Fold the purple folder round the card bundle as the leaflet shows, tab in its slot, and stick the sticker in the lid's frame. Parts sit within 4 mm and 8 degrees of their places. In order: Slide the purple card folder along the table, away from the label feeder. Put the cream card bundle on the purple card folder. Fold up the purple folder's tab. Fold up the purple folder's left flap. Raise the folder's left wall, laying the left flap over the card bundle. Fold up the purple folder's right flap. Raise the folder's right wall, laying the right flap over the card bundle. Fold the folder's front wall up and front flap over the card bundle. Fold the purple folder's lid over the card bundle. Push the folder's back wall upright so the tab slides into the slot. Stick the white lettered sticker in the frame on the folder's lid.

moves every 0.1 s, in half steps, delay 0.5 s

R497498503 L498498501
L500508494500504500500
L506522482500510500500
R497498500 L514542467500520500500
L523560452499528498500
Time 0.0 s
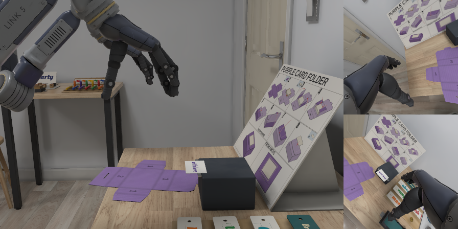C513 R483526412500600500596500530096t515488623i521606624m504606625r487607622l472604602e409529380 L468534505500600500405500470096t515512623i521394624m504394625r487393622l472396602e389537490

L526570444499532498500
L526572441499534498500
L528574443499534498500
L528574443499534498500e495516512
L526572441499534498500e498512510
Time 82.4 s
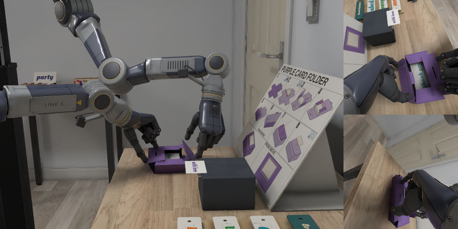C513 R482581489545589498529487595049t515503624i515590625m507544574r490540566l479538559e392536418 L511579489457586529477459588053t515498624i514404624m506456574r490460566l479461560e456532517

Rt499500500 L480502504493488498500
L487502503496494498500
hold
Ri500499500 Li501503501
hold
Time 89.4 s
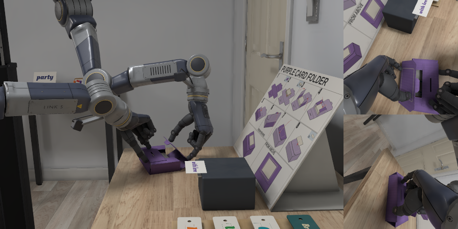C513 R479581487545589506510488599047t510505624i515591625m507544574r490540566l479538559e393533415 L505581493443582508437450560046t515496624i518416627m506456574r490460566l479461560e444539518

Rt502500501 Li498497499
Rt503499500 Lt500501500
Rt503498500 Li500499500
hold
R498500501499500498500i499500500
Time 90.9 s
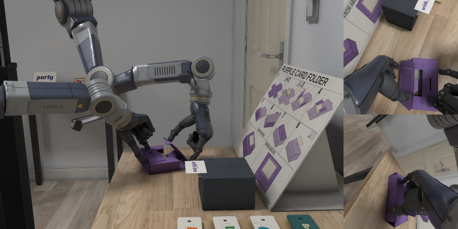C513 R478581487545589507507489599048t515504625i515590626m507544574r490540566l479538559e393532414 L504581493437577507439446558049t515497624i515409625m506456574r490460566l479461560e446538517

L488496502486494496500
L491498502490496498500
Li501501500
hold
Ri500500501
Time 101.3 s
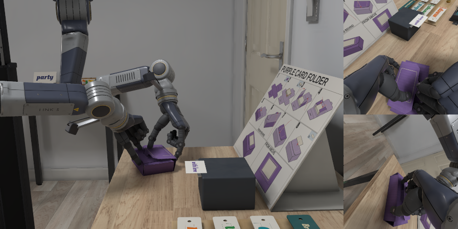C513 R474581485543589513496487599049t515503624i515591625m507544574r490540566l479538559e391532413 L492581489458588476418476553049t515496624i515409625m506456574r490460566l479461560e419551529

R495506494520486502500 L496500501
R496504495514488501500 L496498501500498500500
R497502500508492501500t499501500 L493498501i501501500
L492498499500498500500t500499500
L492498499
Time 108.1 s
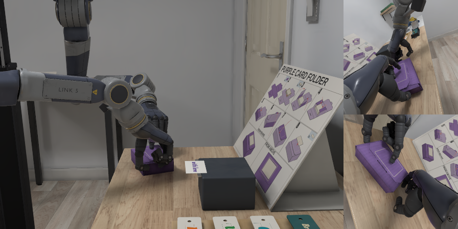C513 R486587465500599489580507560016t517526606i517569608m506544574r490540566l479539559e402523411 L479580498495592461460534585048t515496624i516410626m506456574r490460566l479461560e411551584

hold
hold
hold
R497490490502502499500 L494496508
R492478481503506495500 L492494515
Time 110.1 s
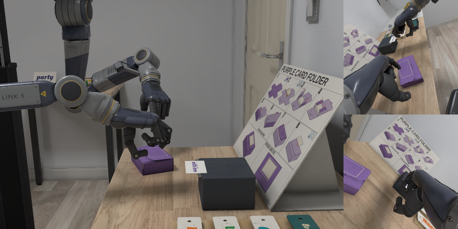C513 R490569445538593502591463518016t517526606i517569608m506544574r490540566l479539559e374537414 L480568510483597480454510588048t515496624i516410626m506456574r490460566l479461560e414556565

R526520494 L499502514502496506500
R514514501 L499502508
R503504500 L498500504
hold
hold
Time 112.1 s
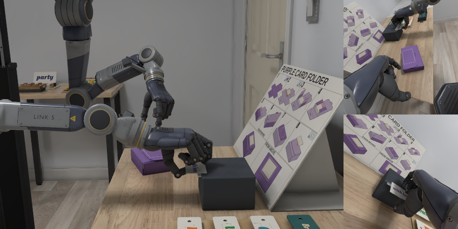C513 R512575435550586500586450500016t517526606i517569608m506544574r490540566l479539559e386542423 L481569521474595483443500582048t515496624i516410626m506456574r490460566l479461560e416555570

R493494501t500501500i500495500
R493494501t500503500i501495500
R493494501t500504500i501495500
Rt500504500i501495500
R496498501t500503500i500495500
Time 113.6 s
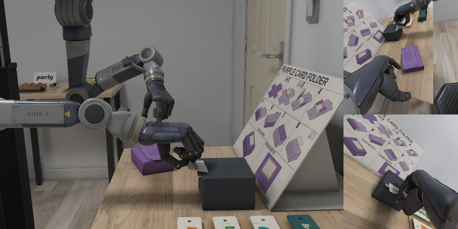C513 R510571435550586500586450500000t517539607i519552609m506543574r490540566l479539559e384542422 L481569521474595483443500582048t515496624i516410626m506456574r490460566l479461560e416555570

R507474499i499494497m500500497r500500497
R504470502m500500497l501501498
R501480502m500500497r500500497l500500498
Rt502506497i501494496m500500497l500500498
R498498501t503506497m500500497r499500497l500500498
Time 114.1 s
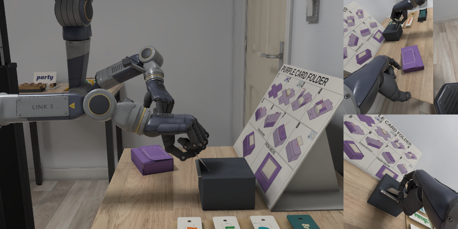C513 R512567435550586500586450500000t517540606i522550608m506544571r490540563l479539557e387540421 L481569521474595483443500582048t515496624i516410626m506456574r490460566l479461560e416555570

hold
R495498504m500501498r500501498l500501498 L497500500500498500500t501499499i500503496
R490500522498498501500 L499502498498496501500t501494494i500511483e496500498
R481500542498494504500 L499502496497492503500t501489485i500511483e494500500
R470502567500490506500m500501499r499501499l500501499 L499504490494486505500t500490484i501509488
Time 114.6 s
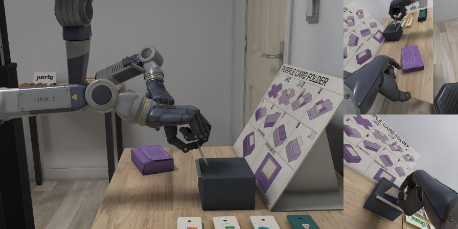C513 R514562435550586500586450500000t516539606i519551608m506544566r491540559l479540553e389538419 L481569521474595483443500582048t515496624i516410626m506456574r490460566l479461560e416555570

R463502583500488506500e489514515 L503504485492480506500t501491489i502510497
R461502590500486506500 L504504483490476506500t501490496i501511500
R462502592500486506500r500502499 L503506482490476506500t501490499i501512500
R461502593498486507500 L501506483489476509500t501491499i501505500
R460502592498486507500 L503506482489476509500t501494500i501505500
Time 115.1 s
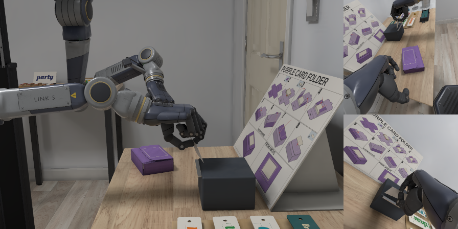C513 R511563442549587501587451503000t517539606i519551608m506545564r490541557l479541551e388540421 L481570519473594480440500580032t516486614i516422609m506456574r490460566l479461560e415555570

R461506588500486506500 L503506482488476507500t500494500
R464510585500488506500 L503506482490476506500t499502500i500504499
R471518571e498514528 L503506482491476508500t500496496i501510495m500500498r500500498l500500498
R476526562 L503504482491476508500t501498500i500501500m499500500r499500500l501500500
R478532555500498500500 L501506483490478506500t501497500i500497501m500500501r500500501
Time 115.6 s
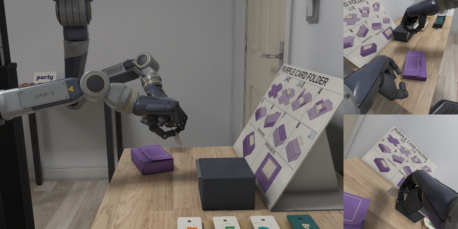C513 R500564466543590505589456515000t517539606i519551608m506545563r490543555l478542550e385545427 L483571514472590465424501565011t517472607i518436608m506456574r490460566l479461560e411554575

R480534548 L501504486491480505500t500499501i499495502m500500501r500500501l500500501
R486530530 L499502490494486505500
R491526511 L499500493497492503500
R489520499
R486514493
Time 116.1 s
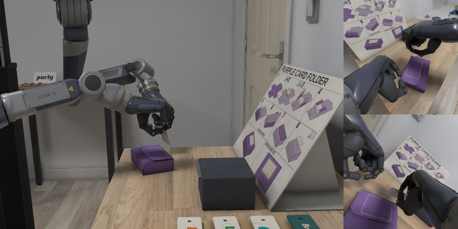C513 R492569486540591508589459521000t517539606i519551608m506545563r490543555l478542550e384549435 L484573508475584451411501546003t518467606i519443607m506457574r490460565l479461559e408552580

R485512494
R485512494
R486512496
R487512498
R489512496
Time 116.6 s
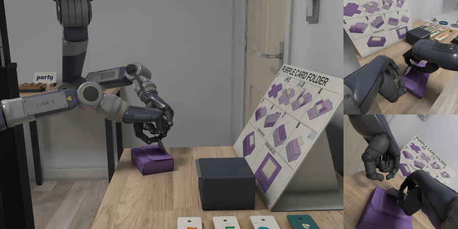C513 R489576491540591508589459521000t517539606i519551608m506545563r490543555l478542550e378553443 L484573506478581446407500538004t518466606i518439608m506457574r490460566l478461560e406551582

R490510498
hold
hold
R499500498
hold
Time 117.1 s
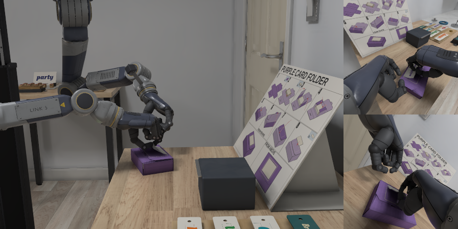C513 R486580490540591508589459521000t517539606i519551608m506545563r490543555l478542550e373554445 L484573506478581446407500538004t518466606i518439608m506457574r490460566l478461560e406551582

hold
hold
L498506486
R497500500 L498514473
R496500498 L496518464
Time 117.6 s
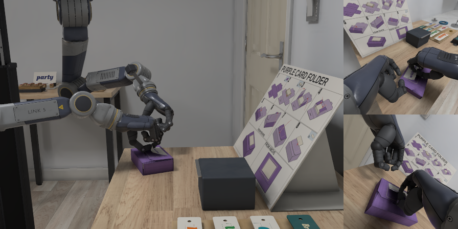C513 R485581490540591508589459521000t517539606i519551608m506545563r490543555l478542550e371554446 L484573506478581446407500538004t518466606i518439608m506457574r490460566l478461560e406551582

L498518463
R496498498 L497516466
L497516471
L497516481
L498516491
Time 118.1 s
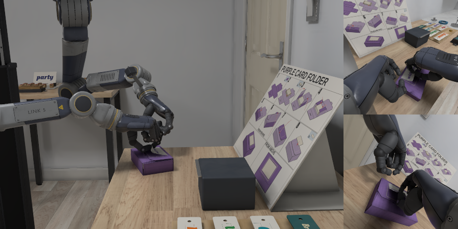C513 R485581490540591508589459521000t517539606i519551608m506545563r490543555l478542550e371554446 L484576502478581446407499538004t518466606i518439608m506457574r490460566l478461560e407552581

Rt503506498 L499516496
L499516496
L496516495
L496516495
L496514498t500501501
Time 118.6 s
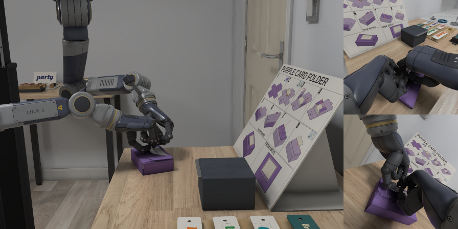C513 R485581489540591508589459521000t517539606i519551608m506545563r490543555l478542550e371554446 L484580495478581446407499538004t518466606i518439608m506457574r490460566l478461560e409553578

Rt503508495 L496514498t499501502
L496512498501500502500i500499502
hold
Rt502506496i501496497 Lt498502503i499498503
Rt500502499i500499499
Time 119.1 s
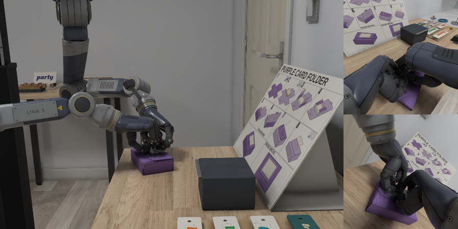C513 R485581490540591508589459521000t518538608i519550608m506545563r490543555l478542550e371554446 L484583494478581445407500537003t518466605i518440606m506457574r490460566l478461560e409553578

R501494502t500499500i500501500 Li499497503
Rt500498500i500502501
R501496502t500497499i499504501 Lt498502502
Rt500497499i499505500 Li499496503
Rt500494499i499509499m500500502r500498504l501498502
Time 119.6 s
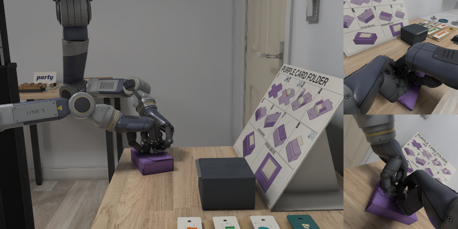C513 R485581489540591508589459521000t518538608i520550608m506545563r490543555l478542550e371554446 L484583494478581445407500537002t518466606i518441607m506457574r490460566l478461560e409553578

R499500498t500495499m500497505r500499503l500498505
Rm500498508r500498506l500499504 Lt498503502i499495503
Rt500499497m500499507l500499505 Li498495503
Rt500500497m500501505r500500502
Rt500501497m500500502r500500502l501500504 Li498494503
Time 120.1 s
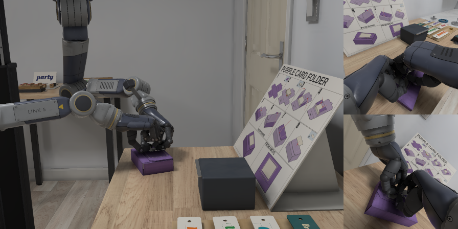C513 R485580490540591508589459521005t518531608i519557608m506545563r490543556l478541551e372554446 L484583494479581445407500537002t518466606i518441607m506457574r490460566l478461560e409553578

Rm500500502r500500502l501500502
Rt501502498r500500502
R496498498498500501500r500500502l500500501 Lt498503502i498493503
R493496498500500503500
R493494498498500504500 Lt498504502
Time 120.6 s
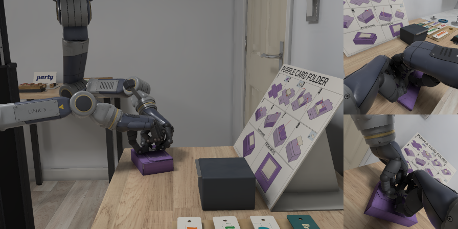C513 R485581490540591508589459521010t517528607i518561608m506544573r490541562l478539557e372554446 L484583493478581445407500537003t518466606i518441607m506457574r490460566l478461560e409553578

R492496496498500504500t500502501r500499501 Li498494503
R492498496498500504500t500503500
R489498496498500507500t500502500
R485492494498500507500t500501501 Lt500501500i500500501
R478488492498500507500 Lt500498499i500504499m500500497r500500497l501500498
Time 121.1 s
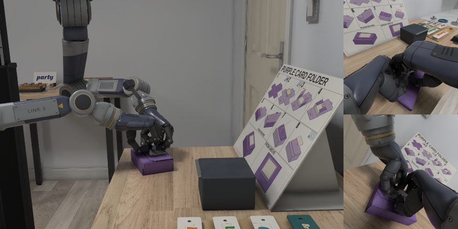C513 R484580490539592507589461522007t518530605i518561608m506543574r490541565l478539560e372554446 L484583493478581445407500537003t518466606i518439608m506457574r490460566l478461560e409553578

R475486489496500508500 Lt501496498i501505498
R476482484496500508500e499494477 Lm500500497r500500497l501500497
R474472467498496507500 Lt500498500m500500497r500500497
R472460448501494504500 Lt499500501i499500501m500500497r500500497l501500497
R470450436501492504500 Lt499501501i499499501m500500497r500500497
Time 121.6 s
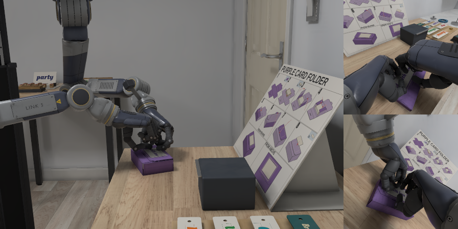C513 R481579488534594505591466522005t518533606i518561608m506543574r490540566l478539560e372554444 L484583493479581445407501537004t518467606i518439607m506457574r490460566l478461560e409553578

R469446432501490504500 Li499498502m500499498r500499498l500499499
R468446431501490504500 Lt499502502m500499500r500499500
R470448434503490503500 Lt499503502m500500502r500499501l500500501
R477460448501492502500 Li499498502r500500502l500500502
R483472464500496503500 Li499497502m500500503r500500502
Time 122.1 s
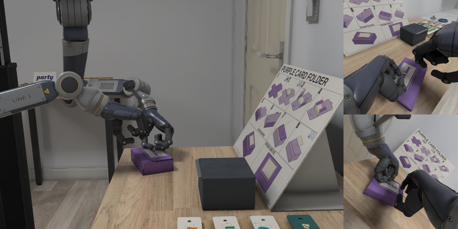C513 R474571479528596505592471525005t518533606i518561608m506543574r490540566l478539560e370551436 L484584493478581445407500537000t519463604i519443605m506457569r490460561l479461555e409553578

R491486484500498503500 Lr500500502l500500502
Lm500500502
R500500500 Lm500500502r500500502
hold
L497508503t499503502l500500501
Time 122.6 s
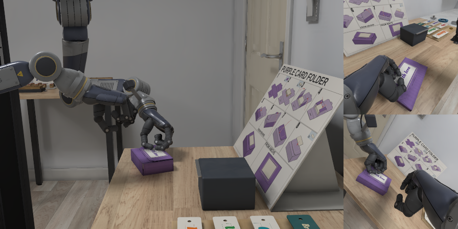C513 R466558462525596508591474533005t518533606i518561608m506543574r490540566l478539560e364538415 L484584493478581445407500537000t518463604i519443606m506456569r490459562l479460556e409553578

L497498500504500499500
L497486500509500498500
L499480493510502497500
L501480486512504495500t500501500m500500502r500500502l500500501
L504488473516508491500t500501500
L506494464521512490500
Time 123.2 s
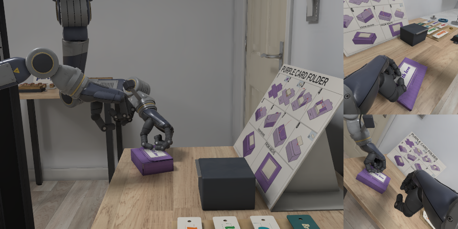C513 R466558461524597508591474533005t518533606i518561608m506543574r490540566l478539560e364537414 L484583493479582447407500537000t518464605i518442606m506456572r490459564l478460558e409553577

L506500466521512490500l501501501
L503502476515510493500
L501508486509506495500
L500512494
L499516498
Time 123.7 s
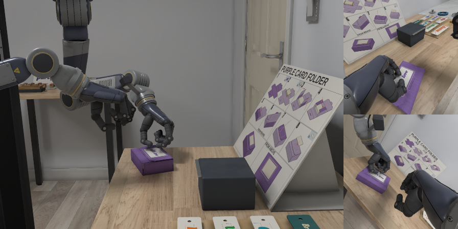C513 R466558461524597508591474533005t518533606i518561608m506543574r490540566l478539560e364537414 L485580489481588457409500541003t518466606i518440608m506456574r490459566l478460559e411555571

L497516500
L498510501
hold
Li500499501
hold
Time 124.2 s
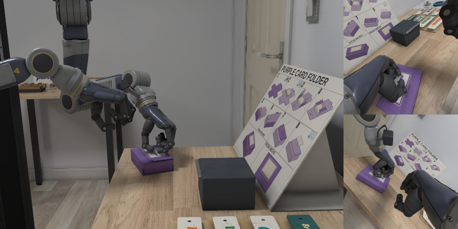C513 R466558461524597508591474533005t518533606i518561608m506543574r490540566l478539560e363537414 L486583484483593468412500547004t518467606i518440608m506456574r490459566l479461560e414556562

hold
L497488505
L496470511t499501501
L495458519
L489456533503498497500
L477454553509498495500t500499500
L470454570512498495500
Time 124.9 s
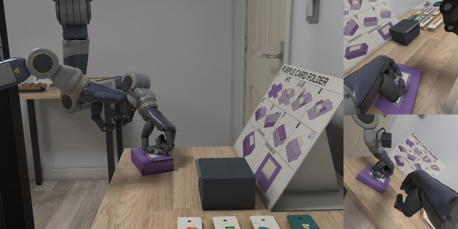C513 R466558461524597508591474533005t518533606i518561608m506543574r490540566l478539560e364537414 L486583484483593467412500547004t518466606i518440607m506456574r490459566l479461560e414556562

L468456580513496494500
L467456582513496494500e489486562
L469456581513496494500
L469458575513498494500
L476468559512498495500
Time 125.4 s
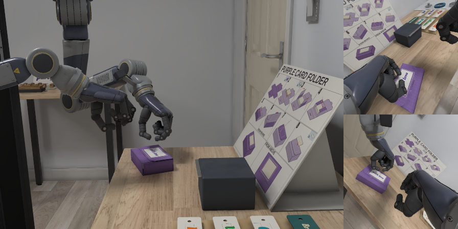C513 R466558461524597508591474533005t518533606i518561608m506543574r490540566l478539560e363537414 L483572494485595471411500546004t517467607i518439608m506456574r490459566l479461560e412556569

L484478540
L491490521504500499500
hold
L498500501
hold
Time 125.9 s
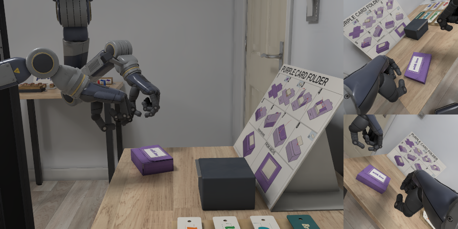C513 R466558461524597508591474533005t518533606i518561608m506543574r490540566l478539560e363537414 L475562513492598481410500543004t517466607i518439608m506456574r490459566l479461560e409552582

hold
hold
hold
hold
hold
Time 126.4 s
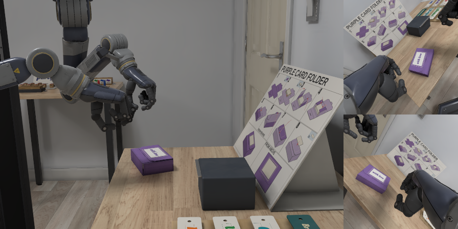C513 R466558461524597508591474533005t518533606i518561608m506543574r490540566l478539560e364537414 L473559519493599485409500542004t517466607i518439608m506456574r490459566l479461560e407551585

hold
hold
hold
hold
hold
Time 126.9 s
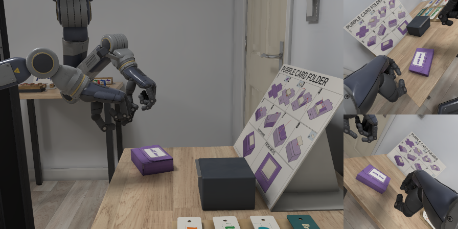C513 R466558461524597508591474533005t518533606i518561608m506543574r490540566l478539560e364537414 L473559519493599485409500542004t517466607i518439608m506456574r490459566l479461560e407551585

hold
hold
hold
hold
hold
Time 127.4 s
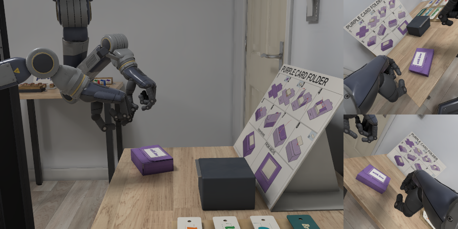C513 R466558461524597508591474533005t518533606i518561608m506543574r490540566l478539560e364537414 L473559519493599485409500542004t517466607i518439608m506456574r490459566l479461560e407551584

done
